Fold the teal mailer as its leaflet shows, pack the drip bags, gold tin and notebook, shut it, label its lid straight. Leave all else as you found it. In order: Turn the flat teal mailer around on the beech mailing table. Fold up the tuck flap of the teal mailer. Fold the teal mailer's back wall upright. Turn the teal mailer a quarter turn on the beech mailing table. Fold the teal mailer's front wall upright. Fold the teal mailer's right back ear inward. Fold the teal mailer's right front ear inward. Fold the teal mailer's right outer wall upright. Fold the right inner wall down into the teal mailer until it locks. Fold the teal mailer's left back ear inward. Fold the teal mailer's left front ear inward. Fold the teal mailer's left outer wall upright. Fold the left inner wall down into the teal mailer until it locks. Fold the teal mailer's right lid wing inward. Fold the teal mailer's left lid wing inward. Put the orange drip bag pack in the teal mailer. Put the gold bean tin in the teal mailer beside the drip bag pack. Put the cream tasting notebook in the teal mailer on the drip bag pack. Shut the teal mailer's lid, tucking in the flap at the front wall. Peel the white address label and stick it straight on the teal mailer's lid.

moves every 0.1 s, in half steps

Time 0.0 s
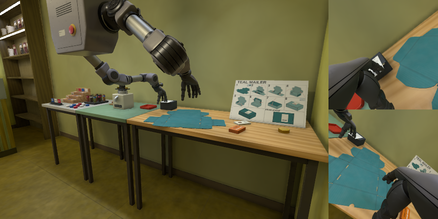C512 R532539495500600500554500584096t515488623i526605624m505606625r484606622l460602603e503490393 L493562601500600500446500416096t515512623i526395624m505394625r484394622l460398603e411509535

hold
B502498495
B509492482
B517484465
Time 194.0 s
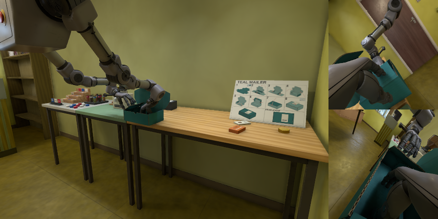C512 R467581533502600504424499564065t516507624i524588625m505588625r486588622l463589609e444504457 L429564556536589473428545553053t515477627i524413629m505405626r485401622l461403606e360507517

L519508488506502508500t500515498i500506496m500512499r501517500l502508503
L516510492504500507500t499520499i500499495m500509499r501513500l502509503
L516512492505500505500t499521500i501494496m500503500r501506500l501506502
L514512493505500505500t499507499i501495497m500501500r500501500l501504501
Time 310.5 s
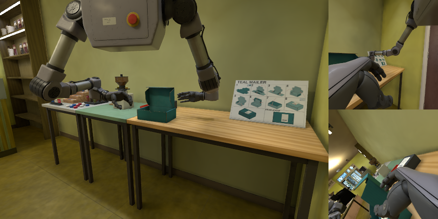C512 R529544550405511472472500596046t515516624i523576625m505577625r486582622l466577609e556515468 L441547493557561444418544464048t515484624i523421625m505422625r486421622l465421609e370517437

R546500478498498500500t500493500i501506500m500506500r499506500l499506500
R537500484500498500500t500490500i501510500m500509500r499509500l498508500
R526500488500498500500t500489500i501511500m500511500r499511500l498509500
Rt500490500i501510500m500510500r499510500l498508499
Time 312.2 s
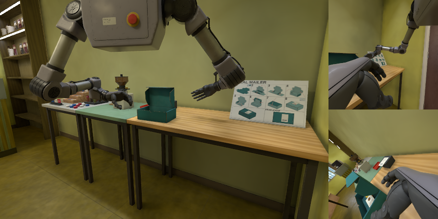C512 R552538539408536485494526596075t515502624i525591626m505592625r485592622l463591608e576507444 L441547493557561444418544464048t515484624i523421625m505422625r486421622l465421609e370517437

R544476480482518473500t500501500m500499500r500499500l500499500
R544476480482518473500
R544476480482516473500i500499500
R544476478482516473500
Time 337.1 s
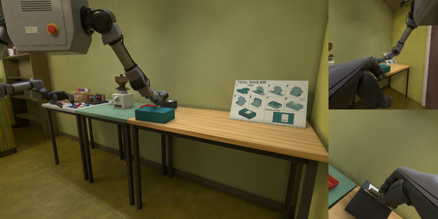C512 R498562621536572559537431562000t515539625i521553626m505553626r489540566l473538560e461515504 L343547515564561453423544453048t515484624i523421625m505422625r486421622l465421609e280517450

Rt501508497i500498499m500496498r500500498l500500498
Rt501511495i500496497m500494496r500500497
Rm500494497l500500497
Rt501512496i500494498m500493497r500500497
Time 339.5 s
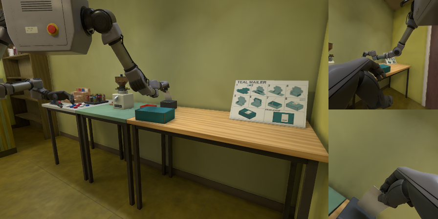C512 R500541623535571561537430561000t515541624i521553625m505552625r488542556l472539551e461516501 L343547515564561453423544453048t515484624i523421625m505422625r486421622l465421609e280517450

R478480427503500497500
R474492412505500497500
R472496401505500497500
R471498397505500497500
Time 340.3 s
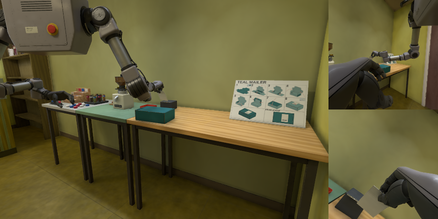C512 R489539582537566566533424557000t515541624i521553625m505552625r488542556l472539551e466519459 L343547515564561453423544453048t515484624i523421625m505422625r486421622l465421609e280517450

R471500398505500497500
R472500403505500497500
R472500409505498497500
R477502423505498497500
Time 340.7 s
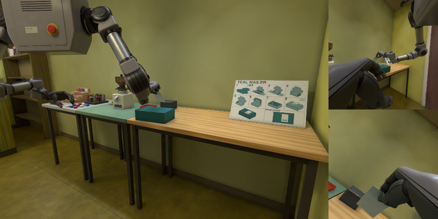C512 R483538562539563568531422555000t515541624i521553625m505552625r488542556l472539551e469512440 L343547515564561453423544453048t515484624i523421625m505422625r486421622l465421609e280517450

R486502445
R491500467
hold
hold
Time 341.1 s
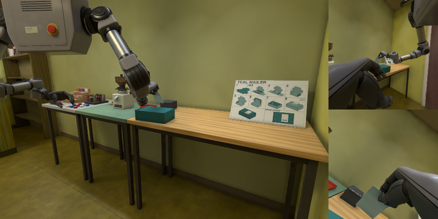C512 R481538556539562568531421554000t515541624i521553625m505552625r488542556l472539551e470508433 L343547515564561453423544453048t515484624i523421625m505422625r486421622l465421609e280517450

hold
R500502500
B498500500
B491497500
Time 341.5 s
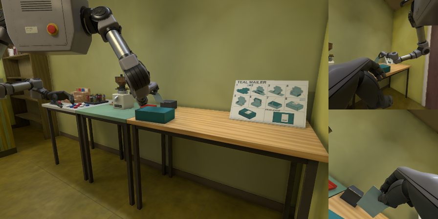C512 R481538556539562568531421554000t515541624i521553625m505552625r488542556l472539551e470508433 L343547515564561453423544453048t515484624i523421625m505422625r486421622l465421609e280517450

B478494499
B469492499
B471493499
B483496499
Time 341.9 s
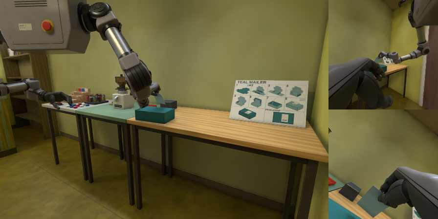C512 R484539544539562568531422554000t515541624i521553625m505552625r488542556l472539551e473508422 L346548503564560452423544453048t515484624i523421625m505422625r486421622l465421609e283517440

R499496506502500500500
R499498506t502510496i499493497r500501500l500501500
hold
hold
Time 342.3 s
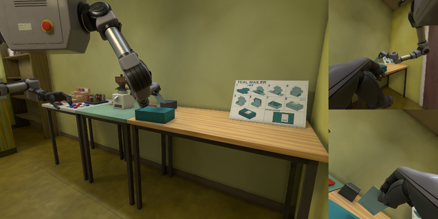C512 R484538544539562569531421553000t515541624i521552625m505551625r488543555l472540551e473508421 L346547503564561452423544453048t515484624i523421625m505422625r486421622l465421609e283517439

hold
R500508502
R499518504
R499530506500498500500
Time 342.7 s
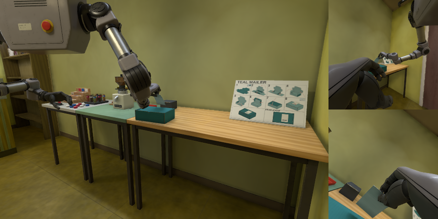C512 R484541545539561569531421553000t515541624i521552625m505551625r488543556l472540551e472509422 L346547503564561452423544453048t515484624i523421625m505422625r486421622l465421609e283517439

R498536501
R495536495
R494532490
R493528486
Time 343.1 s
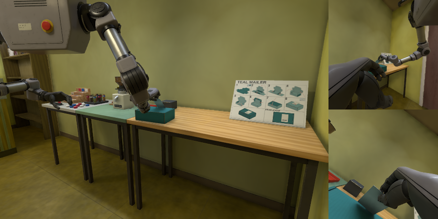C512 R483548544538561569530421553000t515541624i521552625m505551625r488543556l472540551e469511422 L346547503564561452423544453048t515484624i523421625m505422625r486421622l465421609e283517439

R492524484
R492524484
R493522488
R496516491
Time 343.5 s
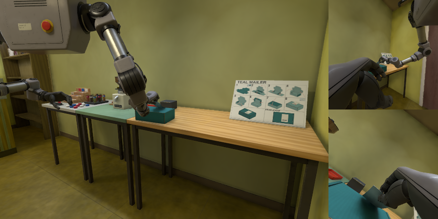C512 R481553540538561569530421553000t515541624i521552625m505551625r488543556l472540551e467511421 L346547503564561452423544453048t515484624i523421625m505422625r486421622l465421609e283517439

R497510495
R499506498
hold
hold
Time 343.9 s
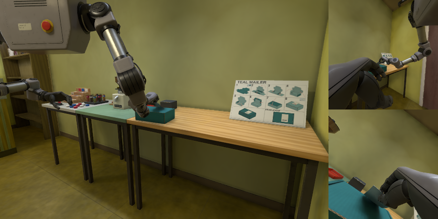C512 R481554540538562569531421553000t515541624i521552625m505551625r488543556l472540551e466512421 L346547503564561452423544453048t515484624i523421625m505422625r486421622l465421609e283517439

hold
R500500498499498498500
hold
R501502496500496500500
R499504496500496500500
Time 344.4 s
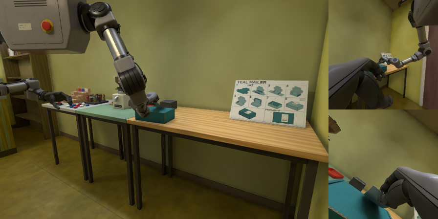C512 R481554540538562569529421554000t515541624i521552625m505551625r488543556l472540551e467511421 L346547503564561452423544453048t515484624i523421625m505422625r486421622l465421609e283517439

R499510494500496500500
R497516493
R496520493
R495520495
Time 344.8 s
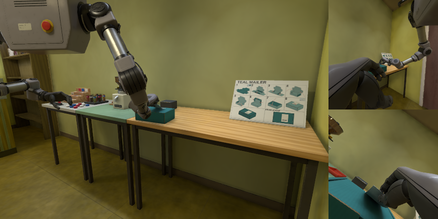C512 R481557538537561570528421555000t515541624i521552625m505551625r488543556l472540551e467511420 L346547503564561452423544453048t515484624i523421625m505422625r486421622l465421609e283517439

R497520495
R499520496
R499516496
R499510498
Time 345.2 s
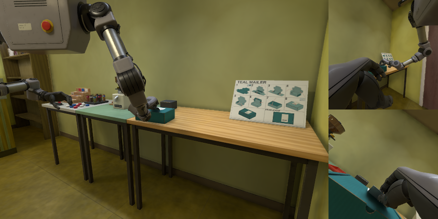C512 R480561537537561570528421555000t515541624i521552625m505551625r488543556l472540551e466512421 L346547503564561452423544453048t515484624i523421625m505422625r486421622l465421609e283517439

hold
hold
hold
R500498502496500501500t503519492i499489495m500490495r500499501
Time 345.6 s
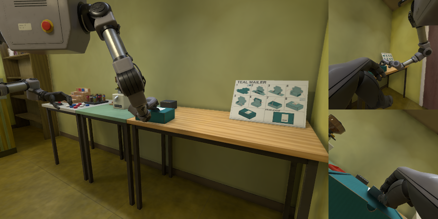C512 R480562537536561570528421555000t515541624i521552625m505551625r488543556l472540551e465512421 L346547503564561452423544453048t515484624i523421625m505422625r486421622l465421609e283517439

R501498502491500504500
R503496505488500507500t501507498i500496499m500497499r500500501
R504496507484500508500t500499500i500501500m500501500r500501499
R504494507479500509500i500501500
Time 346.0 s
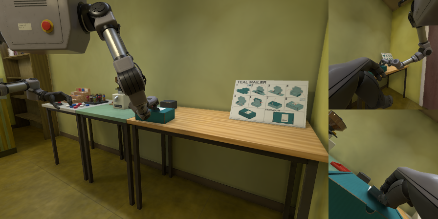C512 R481561538534569564531428561000t515541624i521553625m505551626r488543556l472540551e467511420 L346547503564561452423544453048t515484624i523421625m505422625r486421622l465421609e283517439

R504494507479500511500i500499500
R504494507477500511500i500499500
R504496509474500512500t500499500i500501500m500502500
R504498509472502514500t500495500i501506500m500506500
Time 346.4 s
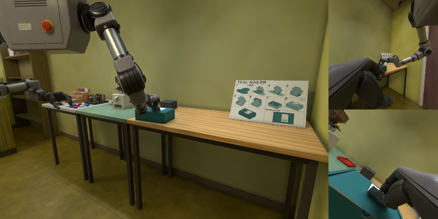C512 R481561539527582551537442573000t515539624i521553625m505552625r488543555l472540551e466511420 L346547503564561452423544453048t515484624i523421625m505422625r486421622l465421609e283517439

R506498510470502515500t500498500i500503500m500503500r500499503l500499502
R504502509467502517500t500494500i500504500m500505500
R504504509465500516500m500502500r500498504l500499503
R504506507463500516500t500492500i500505500m500505500r500499505l500499504
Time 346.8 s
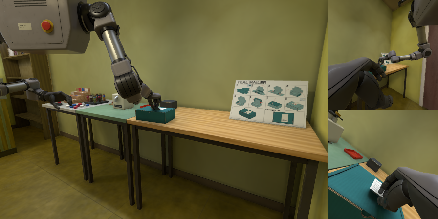C512 R482561540516594531543465583008t515534624i521558625m505558625r488542558l472539553e463515424 L346547503564561452423544453048t515484624i523421625m505422625r486421622l465421609e283517439

R504504509463500518500t500490500i501506500m500507500r500499505l500499504
R502506509465500518500t499490500m500506500r500499505l500499504
R503506507465500518500t499493500i500502500m500502500r500499504l500499503
R503506505465500516500t499494500i500502500m500501500
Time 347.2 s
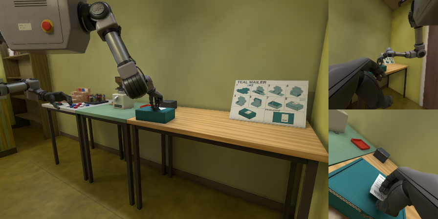C512 R482563541503600506546493589022t515526624i522563625m505564625r489541564l473538558e469516434 L346547503564561452423544453048t515484624i523421625m505422625r486421622l465421609e283517438

R503506505470500513500t500495500i500503500m500502500
R501506502477500511500m500503500l500500501
R499504498484500508500t500495501i501507501m500505501
R499502496t500495501i501508501m500506501
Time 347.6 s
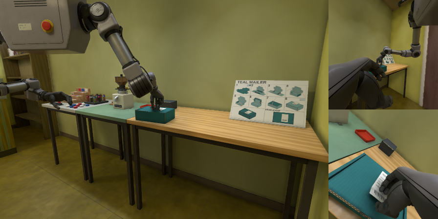C512 R482563541495599489545512588026t515523624i522563624m505565625r489540566l473538559e473516443 L346547503564561452423544453048t515484624i523421625m505422625r486421622l465421609e283517439

R499504494t500494500i501510501m500508500
R498504491t500499500i501511501m500509500
R498504491t500503500i501511501
R497504493t500501501i501513501m500509501
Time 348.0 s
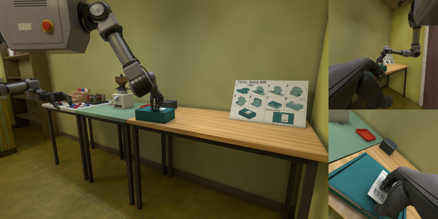C512 R482563540494599488545513588037t515519624i523570625m505573625r489540566l473538560e473516442 L346547503564561452423544453048t515484624i523421625m505422625r486421622l465421609e283517439

R497504493i501513501
R497500493t500497500i501514500m500507500
R497498493i501510500m500503500
R499490498505500497500t500496500i501510500m500504500
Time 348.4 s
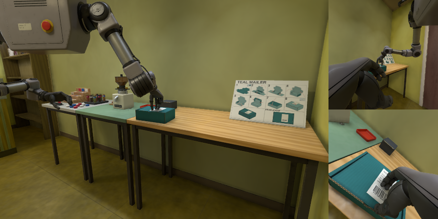C512 R481562538494599488545513588048t515518625i524582625m505581625r489540566l473538560e473515440 L346547503564561452423544453048t515484624i523421625m505422625r486421622l465421609e283517439

R500484502507500496500m500499500
R504486507509500496500t500495500i500499500m500501500
R511490515509500496500i500495500
R513496522507500496500t500495499i500497500m500503500
